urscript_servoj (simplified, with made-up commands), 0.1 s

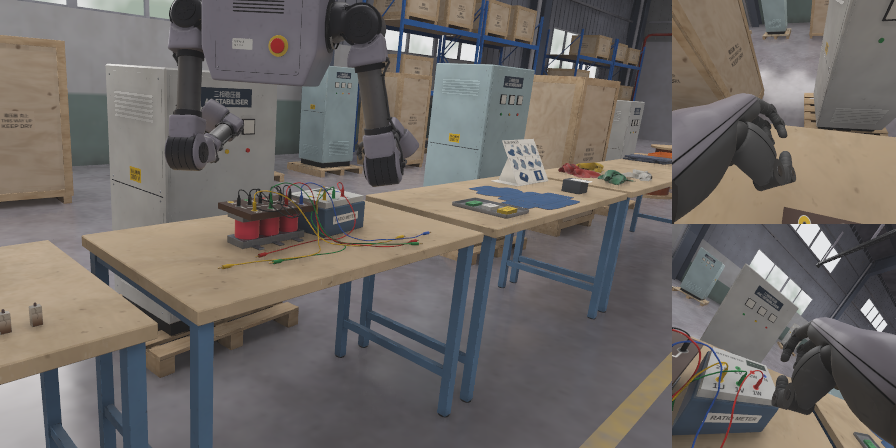R joints -3 13 113 63 -51 -45, 510 -171 284, 42 43 -80, 61 51 60, 10, tips 15 29 108, 22 64 110, 5 43 75, -11 40 66, -27 38 59. L joints -20 -4 125 -32 -76 93, 362 339 253, 46 -15 -87, -10 -99 11, 10, tips 15 -29 108, 22 -64 109, 5 -44 75, -11 -40 66, -27 -37 59. Torso joints 710. Base. Camera -1319 -472 552, 95 20 -26, 22 -97 7
right: servoj([-0.0474, 0.2294, 1.9644, 1.0958, -0.8896, -0.7810])
right: rq_move(228)
right: set_thumb([0.015, 0.029, 0.108])
right: set_index([0.022, 0.064, 0.110])
right: set_middle([0.005, 0.043, 0.075])
right: set_ring([-0.011, 0.040, 0.066])
right: set_little([-0.027, 0.038, 0.059])
left: servoj([-0.3446, -0.0701, 2.1758, -0.5615, -1.3298, 1.6199])
left: rq_move(229)
left: set_thumb([0.015, -0.029, 0.108])
left: set_index([0.022, -0.064, 0.109])
left: set_middle([0.005, -0.044, 0.075])
left: set_ring([-0.011, -0.040, 0.066])
left: set_little([-0.027, -0.037, 0.059])
set_torso([0.710])
set_base([0.000, 0.000, 0.0000])

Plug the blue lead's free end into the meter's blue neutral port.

right: servoj([-0.0479, 0.2263, 1.9650, 1.0933, -0.8911, -0.7808])
right: rq_move(229)
right: set_thumb([0.016, 0.028, 0.108])
right: set_ring([-0.011, 0.040, 0.067])
left: servoj([-0.3460, -0.0662, 2.1768, -0.5598, -1.3307, 1.6219])
left: rq_move(228)
left: set_index([0.023, -0.064, 0.109])
left: set_ring([-0.011, -0.040, 0.067])
left: set_little([-0.028, -0.037, 0.059])
set_base([0.028, -0.053, -0.0183])
